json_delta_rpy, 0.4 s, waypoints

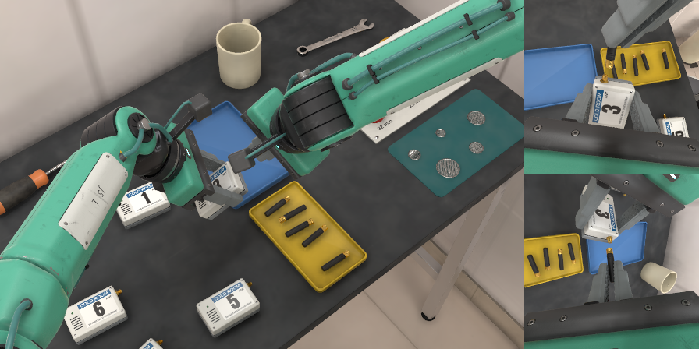R 608 -234 1015, 51 -2 -86, 86 8 51, 8. L 628 -182 960, -27 -58 -77, -91 42 0, 49. Camera 193 161 1788, 41 -39 -83, -69 -72 0

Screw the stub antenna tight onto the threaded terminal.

{"right": {"position": {"x": 4.0, "y": 5.4, "z": -5.3}, "grip": 0.00}, "left": {"position": {"x": 0.0, "y": 0.0, "z": -0.1}, "grip": 0.33}}
